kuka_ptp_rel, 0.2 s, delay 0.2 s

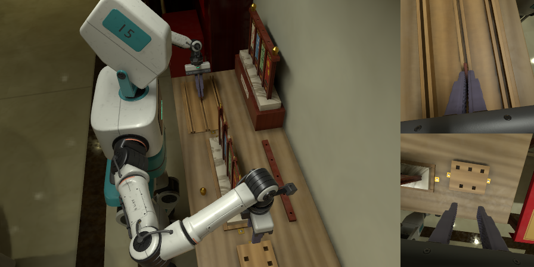R joints 129 75 -109 96 -78 108 18, 402 -450 1096, 0 0 -100, 6 -100 0, 40. L joints 92 93 -123 90 -60 62 -105, 310 476 801, 3 -43 -90, -100 -6 0, 5. Torso joints 375. Base. Camera 261 -856 2029, 1 65 -76, 99 -9 -6

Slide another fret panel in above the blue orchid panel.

L: PTP_REL {A1 0.59, A2 1.06, A3 1.41, A4 0.96, A5 -1.13, A6 1.71, A7 1.17}
L: GRIP(0.0)
